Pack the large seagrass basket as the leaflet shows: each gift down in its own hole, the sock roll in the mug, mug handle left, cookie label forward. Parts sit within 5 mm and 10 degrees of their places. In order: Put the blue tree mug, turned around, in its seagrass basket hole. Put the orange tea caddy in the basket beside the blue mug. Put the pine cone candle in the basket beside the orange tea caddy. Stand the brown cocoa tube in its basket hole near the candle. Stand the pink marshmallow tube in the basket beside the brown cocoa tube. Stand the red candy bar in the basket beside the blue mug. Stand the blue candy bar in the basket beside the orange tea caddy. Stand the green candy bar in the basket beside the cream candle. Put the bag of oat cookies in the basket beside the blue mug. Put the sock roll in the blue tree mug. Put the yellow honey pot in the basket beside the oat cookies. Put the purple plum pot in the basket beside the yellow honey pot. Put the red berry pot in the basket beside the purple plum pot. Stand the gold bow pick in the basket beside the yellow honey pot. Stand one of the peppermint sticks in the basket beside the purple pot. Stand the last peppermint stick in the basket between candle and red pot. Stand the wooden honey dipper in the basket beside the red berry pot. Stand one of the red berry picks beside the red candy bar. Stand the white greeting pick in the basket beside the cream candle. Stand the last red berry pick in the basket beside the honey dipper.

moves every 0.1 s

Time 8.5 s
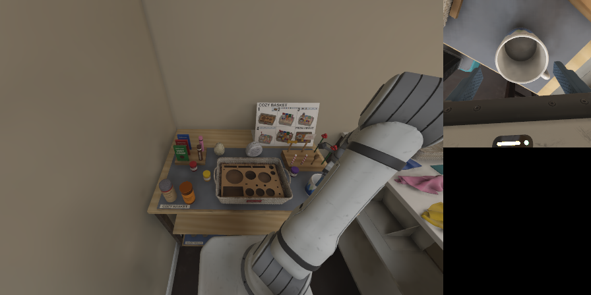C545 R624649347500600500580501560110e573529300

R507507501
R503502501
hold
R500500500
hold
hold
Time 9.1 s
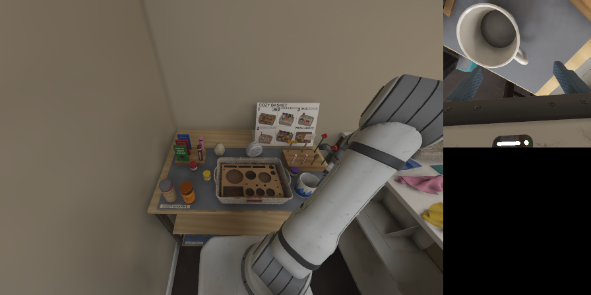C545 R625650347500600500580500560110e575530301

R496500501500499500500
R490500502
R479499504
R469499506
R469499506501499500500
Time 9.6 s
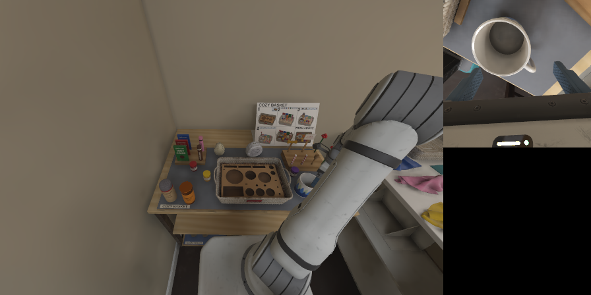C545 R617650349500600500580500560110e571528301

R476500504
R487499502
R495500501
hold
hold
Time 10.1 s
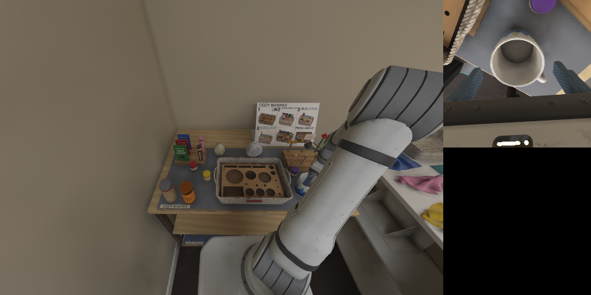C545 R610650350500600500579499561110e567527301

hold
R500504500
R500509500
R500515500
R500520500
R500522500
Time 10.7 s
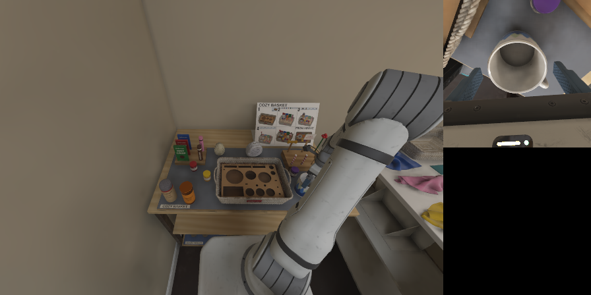C545 R610656350500600500579500561110e570529304

R500521499
R500516500
R500511500
R500506500
hold
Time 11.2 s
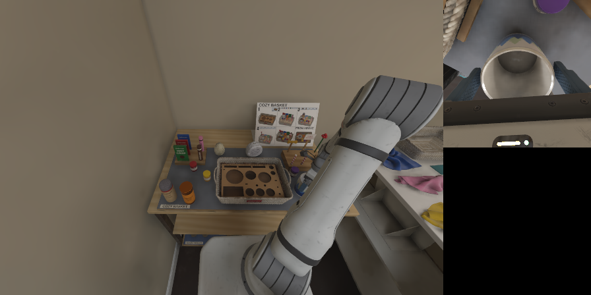C545 R610664350500600500579500561110e573532308

hold
R500499500500500500460
R500500500499500500460
R500500500500500500460
R500500500500500500460
R500499500500500500460
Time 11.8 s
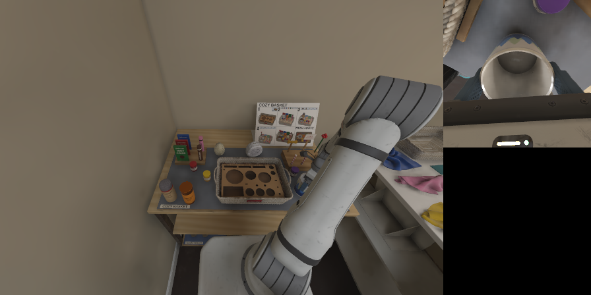C545 R610664350500600500579500561093e573532308

R500499500500500500490
R500499500500500500490
R500499500500500500490
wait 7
R500498500
hold
hold
hold
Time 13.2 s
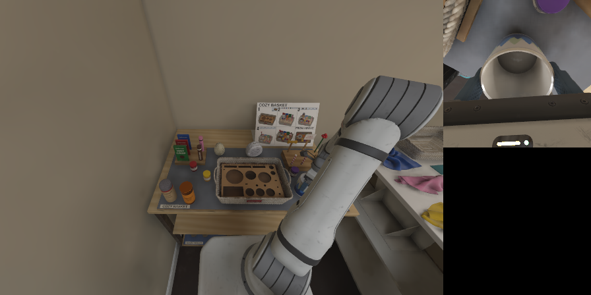C545 R610664350500600500579500561093e573532308

R500492500
R500484500
R500473500
R499464500500501500500
R496454500500504500500
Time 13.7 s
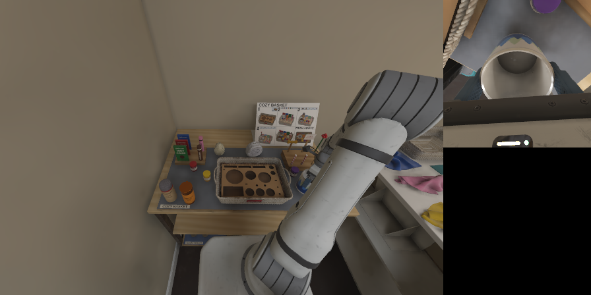C545 R610656350500600500579500561093e569528303

R491448501500509500500
R483450503500516500500
R477457505500523500500
R472469506500528500500
R469479505500530500500
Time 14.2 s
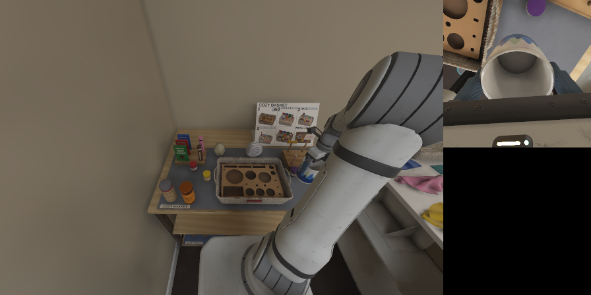C545 R601631352500600500595500532093e556520291

R467488505500530500500
R468493506500530500500
R468497505500530500500
R468498505500531500500
R467500505500531500500
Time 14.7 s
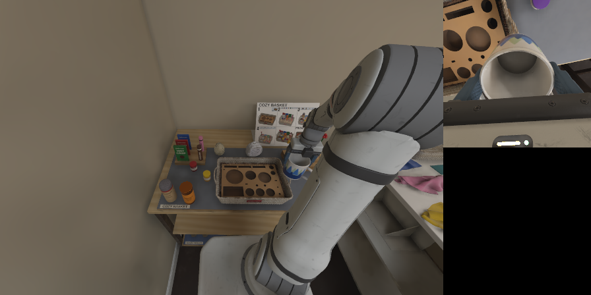C545 R585628355500600500598500482093e548518288

R468501506501530500500
R468503506501530500500
R468504505500531500500
R468504505500531500500
R468505505500530501500
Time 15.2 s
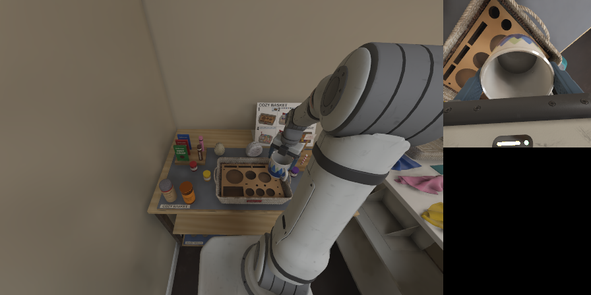C545 R567630358501600500569499428093e543517288

R468506505500530501500
R468506505500531500500
R468506505500531500500
R468506505501531500500
R468507505501530500500
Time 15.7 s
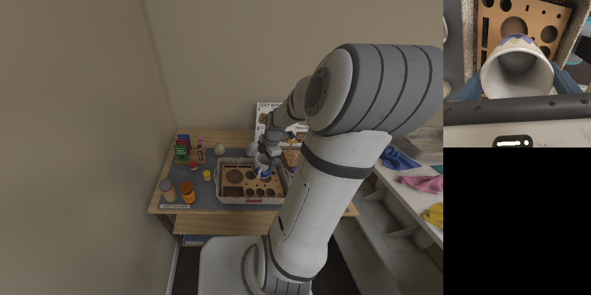C545 R550634362500600500520500402093e539518291

R468507505500530500500
R468507505500531501500
R468507505500531501500
R468508505500530500500
R468508505500530500500
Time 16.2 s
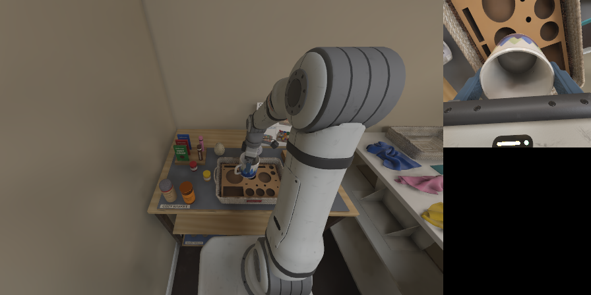C545 R534638364500600500470500405093e534519296

R469509505501530500500
R471510505501528500500
R477511504500522500500
R485512502500515501500
R493513501500507501500
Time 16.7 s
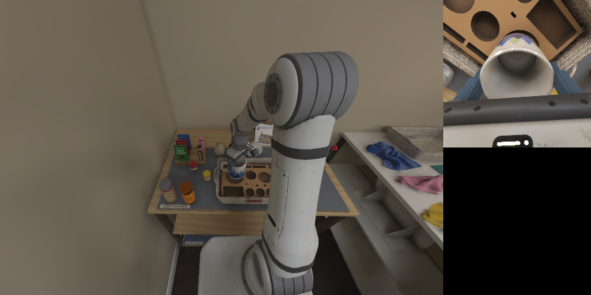C545 R520644367500600500430500429093e529522302

R498512499500502500500
R500507500
hold
hold
hold
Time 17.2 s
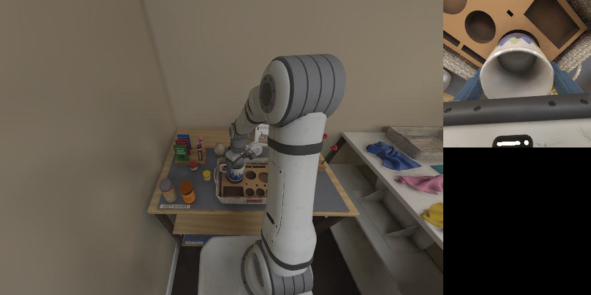C545 R519649367500600500427500432093e529523305

R499502499
R499506498
R499507498
R499507499
R500507499
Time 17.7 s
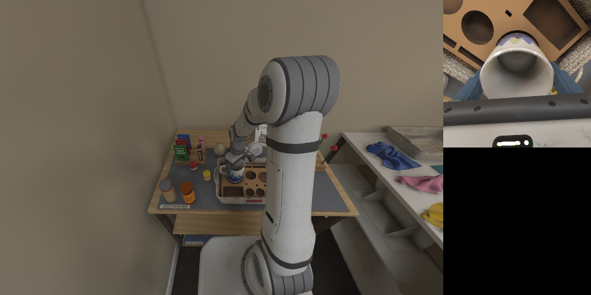C545 R518652367500600500427500432093e528524307

R500507499
R500505499
R500504499
R500502499
hold
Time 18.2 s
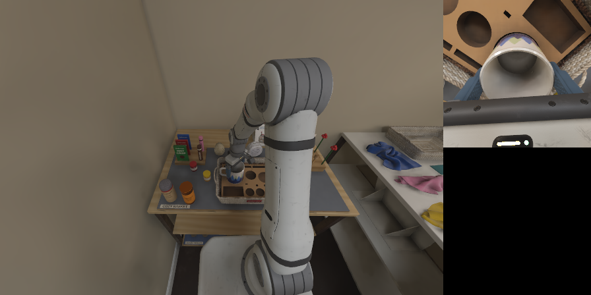C545 R519655367500600500427500432093e528525309

R500499500
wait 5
R500500500
hold
hold
R500501500500500500510
hold
hold
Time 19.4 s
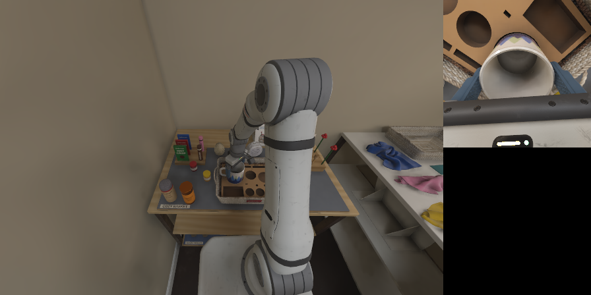C545 R518655367500600500427500432098e528525310

R500500500
hold
hold
hold
R500493500
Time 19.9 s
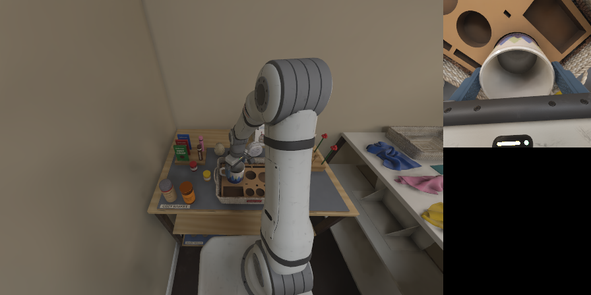C545 R519655367500600500427500432103e528525309

R500485500
R500476500
R499472499
R493475496500498500500
R484482493500496500481
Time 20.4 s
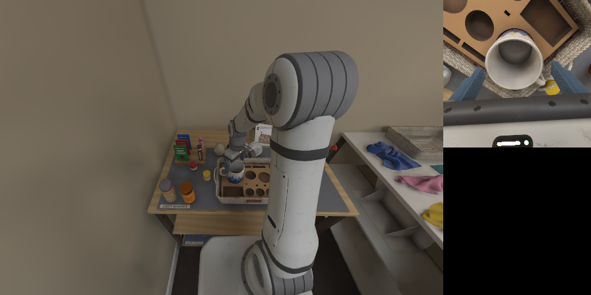C545 R516643366500600500428500430103e528521301

R469488487500493500500
R457491481500489500500
R450494476500487500500
R448496475500487500500
R447498475499487501500
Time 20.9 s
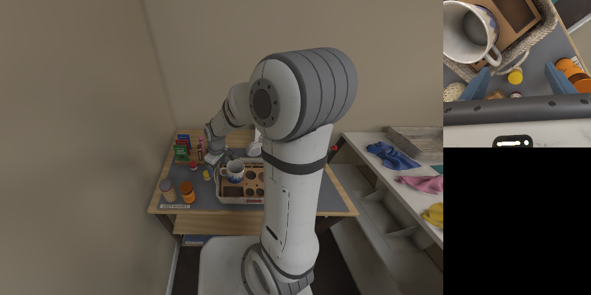C545 R493640355501600501444501417084e522519294

R447500475499487501500
R447501476500487501500
R447503476500487500500
R449505477499487500500
R455508479499488501500
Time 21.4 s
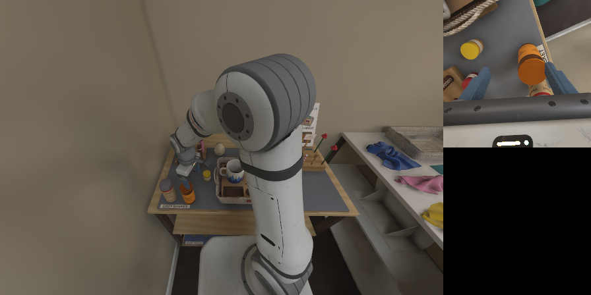C545 R468640344501600500463501407084e512521292

R469510486500492501500
R483511492500496501500
R493508497
hold
hold
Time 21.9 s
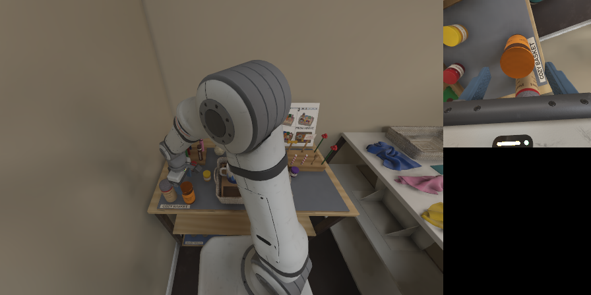C545 R459645340500600500470500404084e506523293

hold
R500506500
R501513499
R501520499
R501523499
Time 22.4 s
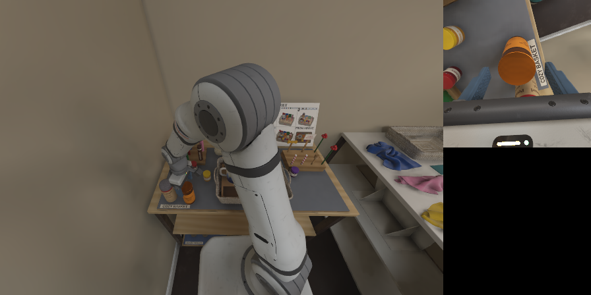C545 R459651340500600500470500404084e504524295

R500521500
R500515500
R500508500
hold
hold
R500500500500500500460
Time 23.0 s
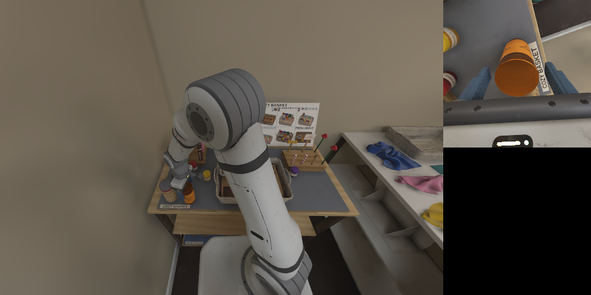C545 R459656340500600500470500404084e500527298

R501500499500500500460
R500500500500500500460
R500500500500500500460
R500500500500500500460
R500500500500500500460
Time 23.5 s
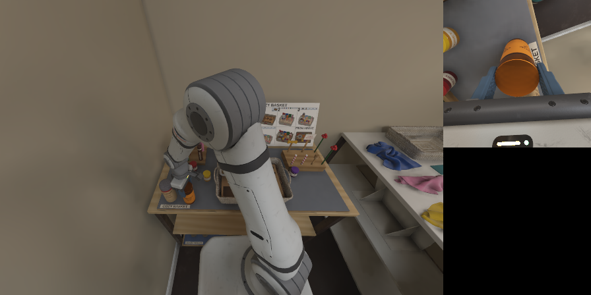C545 R459656340500600500470500404059e500527298

R500500500500500500490
R500500500500500500490
R500500500500500500490
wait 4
R501493500
R502484500
R506470502
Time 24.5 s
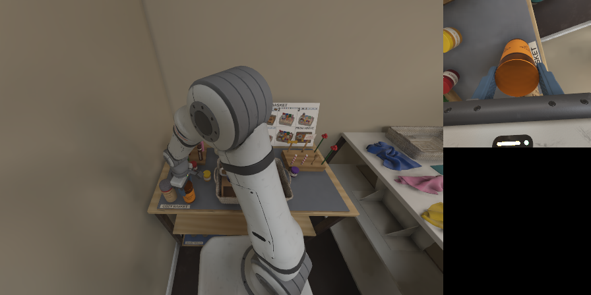C545 R460652340500600500470500404059e502525297

R511459505500501500500
R520454508500502500500
R529455511500503500500
R536459514500503500500
R541464515500504499500
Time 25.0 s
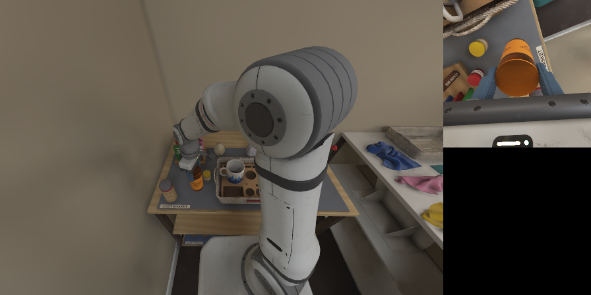C545 R473630345499600500466500406059e517518286

R545469516500504499500
R547473517500504499500
R549477518500505500500
R550481519500505499500
R552485519500505499500
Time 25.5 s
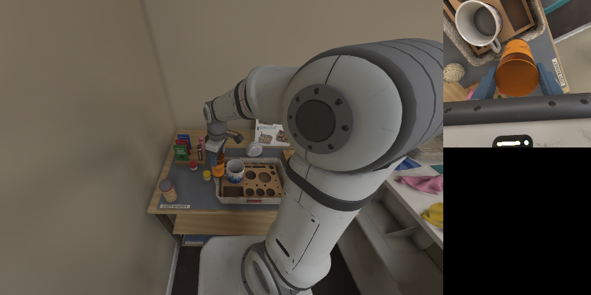C545 R499617354499600500459500409059e529515279

R553489520500505499500
R554492520500505500500
R554496520500505499500
R554500520500505499500
R552505519500504499500
